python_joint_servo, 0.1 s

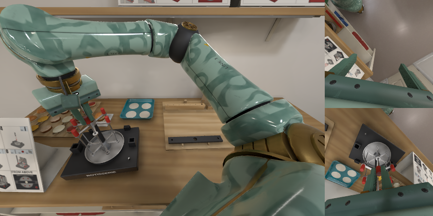R joints 117 18 -91 98 138 -108 102, 445 -27 1193, 15 4 -99, -21 98 0, 12. L joints 123 63 -95 50 149 -151 48, 450 601 1245, 0 0 -100, -1 100 0, 110. Torso joints 382. Base. Head -40 40. Camera 116 -55 1429, 59 -50 -64, -65 -76 0
right.servo_j([2.038, 0.322, -1.593, 1.707, 2.408, -1.892, 1.781])
right.gripper.move(0.012)
left.servo_j([2.153, 1.099, -1.658, 0.873, 2.592, -2.628, 0.845])
left.gripper.move(0.110)
torso.move(0.382)
base.move(0.000, 0.000, 0.000)
head.move(-0.701, 0.693)

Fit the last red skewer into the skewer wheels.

right.servo_j([1.981, 0.331, -1.610, 1.751, 2.325, -1.843, 1.787])
right.gripper.move(0.000)
left.servo_j([2.154, 1.100, -1.658, 0.874, 2.592, -2.628, 0.845])
